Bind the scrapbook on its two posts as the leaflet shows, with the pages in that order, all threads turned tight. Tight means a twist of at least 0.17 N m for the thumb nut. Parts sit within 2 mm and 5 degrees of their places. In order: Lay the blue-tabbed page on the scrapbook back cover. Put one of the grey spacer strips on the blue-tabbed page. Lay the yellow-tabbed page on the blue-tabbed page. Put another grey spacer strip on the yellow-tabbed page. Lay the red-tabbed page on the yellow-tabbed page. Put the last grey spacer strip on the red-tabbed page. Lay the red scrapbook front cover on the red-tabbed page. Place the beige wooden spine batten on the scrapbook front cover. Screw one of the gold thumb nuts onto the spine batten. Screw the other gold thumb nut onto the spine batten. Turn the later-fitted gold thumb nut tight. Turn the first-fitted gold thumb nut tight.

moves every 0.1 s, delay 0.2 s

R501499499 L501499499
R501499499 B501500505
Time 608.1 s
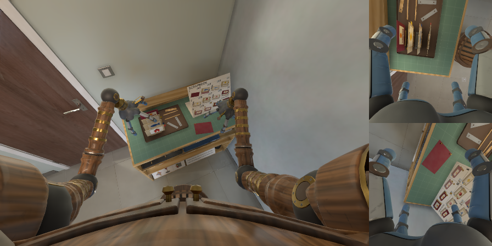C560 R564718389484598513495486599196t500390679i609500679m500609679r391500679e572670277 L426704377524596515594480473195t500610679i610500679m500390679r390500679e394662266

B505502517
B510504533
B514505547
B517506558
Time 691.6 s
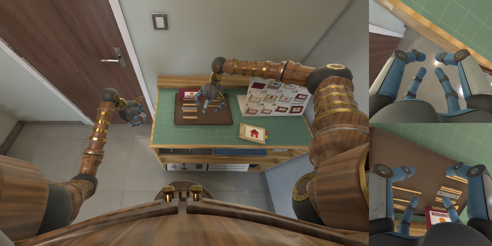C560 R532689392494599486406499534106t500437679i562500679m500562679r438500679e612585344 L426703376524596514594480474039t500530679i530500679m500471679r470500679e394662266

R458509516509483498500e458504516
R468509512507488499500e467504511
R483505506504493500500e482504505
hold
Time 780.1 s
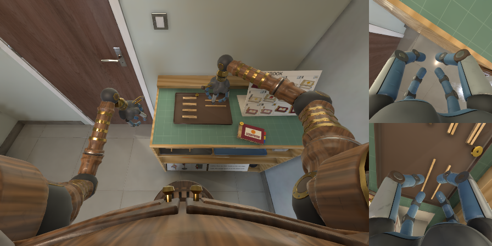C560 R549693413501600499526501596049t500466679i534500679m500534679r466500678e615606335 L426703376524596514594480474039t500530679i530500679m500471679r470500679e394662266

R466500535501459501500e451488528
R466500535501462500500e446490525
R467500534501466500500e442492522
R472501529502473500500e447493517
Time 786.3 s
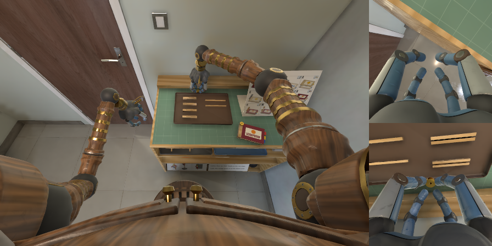C560 R527695432500600500432500573029t500473678i526501679m500522677r478500676e590600348 L427703376525596514594480474039t500530679i530500679m500471679r470500679e395662265

R528496457499464500500e546498481
R528496456499461500500e543496481
R527497458498459500500e539493481
R526497459498459500500e536491481
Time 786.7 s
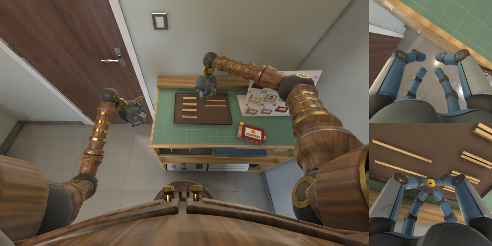C560 R538694415500600501405500532029t500473678i526501679m500522677r478500676e612598340 L426703376525596514594480473039t500530679i530500679m500471679r470500679e394662266

R526497459498459500500e534489481
R526497460499458500500e532488481
R525498460499458500500e530486481
R525498461498458500500
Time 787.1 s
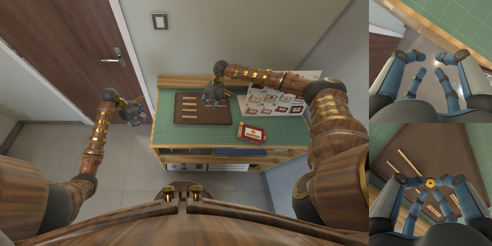C560 R549693397500600501405500470029t500473678i526501679m500522677r478500676e628593331 L426703376525596514594480473039t500530679i530500679m500471679r470500679e394662266

R525498461498458500500
R525498461499458500500e525483480
R525498461500459500500e524479480
R525499460499459500500
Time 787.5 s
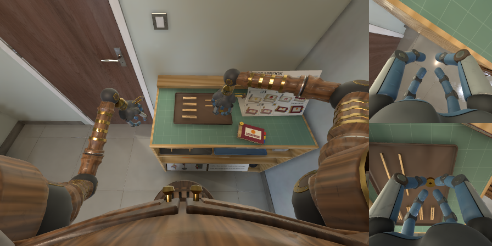C560 R560693381500600500442500419029t500473678i526501679m500522677r478500676e641586321 L426703376525596514594480473039t500530679i530500679m500471679r470500679e394662266

R525500460499459500500
R526501460499459500500
R527503458499460500500t500503499i497496499e519476478
R527504457500462500500
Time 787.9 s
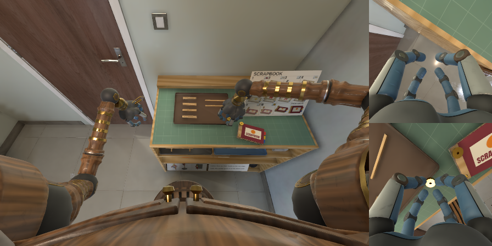C560 R571693364500600500501500400029t500473678i526501679m500522677r478500676e652577310 L426703376525596514594480473039t500530679i530500679m500471679r470500679e394662266

R524505460500467500500
R521507465499473500500
R517507473499480499500
R512506480499487499500
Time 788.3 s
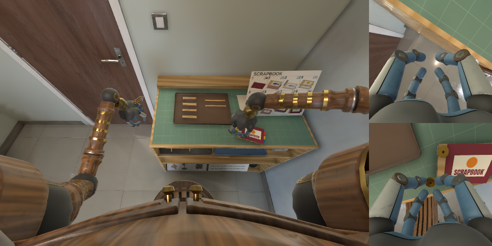C560 R583696346500600500553500415029t500473678i527501679m500522677r478500676e659568301 L426703376524596514594480473039t500530679i530500679m500471679r470500679e394662266

R506503489500493500500
hold
hold
R499499499
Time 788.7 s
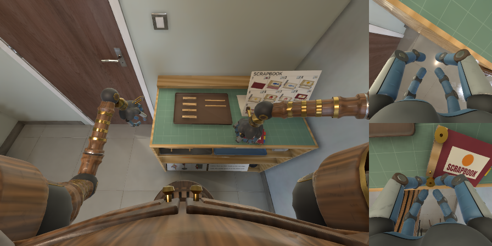C560 R587698339500600500568500426029t500473678i527501679m500522677r478500676e660566298 L426703377524596514594480473039t500530679i530500679m500471679r470500679e394662266

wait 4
R499500500
hold
hold
hold
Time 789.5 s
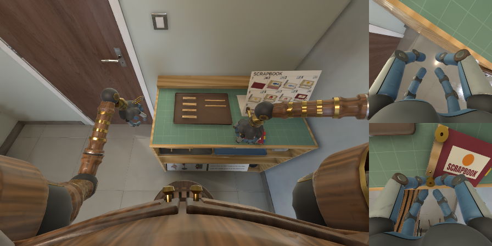C560 R587698340500600500567500426029t500473678i527501679m500521677r478500676e660566298 L426703376524596514594480473039t500530679i530500679m500471679r470500679e394662266

R499499503
R499500508
R499500510
R500501509
R500501505
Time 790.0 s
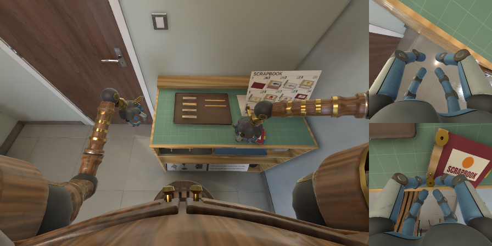C560 R587698342500600500567500426029t500473678i527501679m500522677r478500676e659566300 L426703377524596514594480473039t500530679i530500679m500471679r470500679e394662266

R500501501
R500503499
R499504499
R499504499
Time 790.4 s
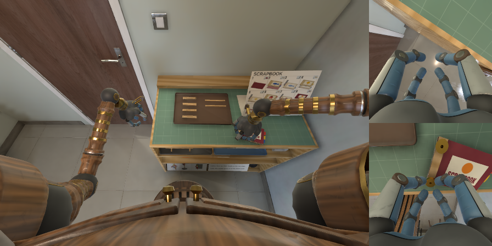C560 R587699344500600500567500426029t500473678i527501679m500521677r478500676e659567300 L426703376524596514594480473039t500530679i530500679m500471679r470500679e394662266

R500504499
hold
R499500499
hold
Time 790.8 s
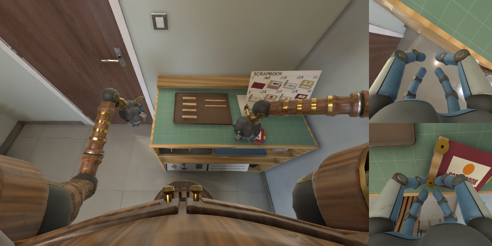C560 R587702344500600500567500426029t500473678i527501679m500522677r478500676e659569301 L426703376524596514594480473039t500530679i530500679m500471679r470500679e394662266

hold
R499499499t500501499i498498499
Rt500499500i499500500
Ri501500500m500501500r499500500
Rt500498500i502500500m500502500r498500500
R500498500t500498500i503499500m500503500r497500500
R500498501t500497500i503499500m500504500r496500500
R500498504t500495500i506499500m500508501r492500501
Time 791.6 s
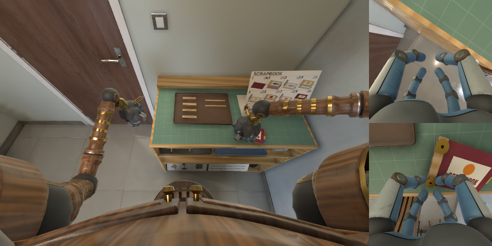C560 R587701344500600500567500426033t500471678i529501679m500523677r477500676e659568301 L426703376524596514594480473039t500530679i530500679m500471679r470500679e394662266

R500498506m500509502r492500502
R500497507i503499500r493500502
R500497506m500504501
R500498503r497500501
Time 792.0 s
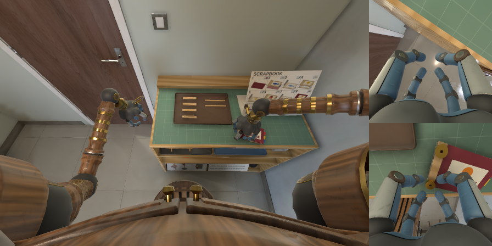C560 R587701347500600500567500426046t500466678i534500679m500532678r469500678e658568302 L426703376524596514594480473039t500530679i530500679m500471679r470500679e394662266

hold
Rm500501500
hold
Rt500502500i497500500m500498500r503500500
Rt500508500i491500500m500492500r508500500
Rt500511501i487500500m500489501r512500500
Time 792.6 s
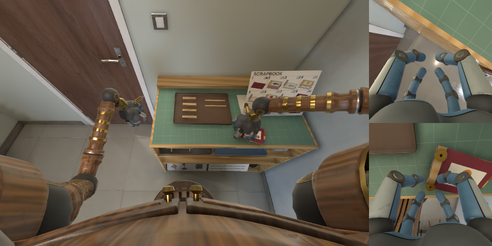C560 R588700348500600500567500426048t500466678i534500679m500534678r466500679e658568303 L426703376524596514594480473039t500530679i530500679m500471679r470500679e394662266

Rt500511500i487500499m500488500r512500499
Rt500511500m500488500r512500500
Rt500504498i494500497m500494497r506500497
Rt500504497i491500496m500492495r508500495
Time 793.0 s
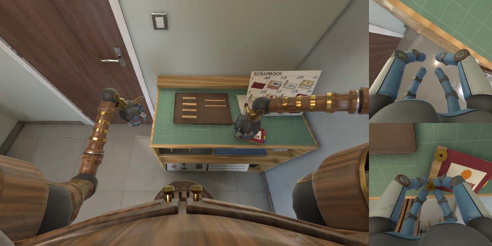C560 R588700348500600500567500426022t500480679i520500679m500521679r479500679e658568302 L426703376524596514594480473039t500530679i530500679m500471679r470500679e394662266

R500499500t500506496i488500494m500489493r511500493
Rt500503499i495500498m500496498r505500498
Rr504499498
Ri497500499m500498499r504500498
Rt500502499i496500498m500496498r506500497
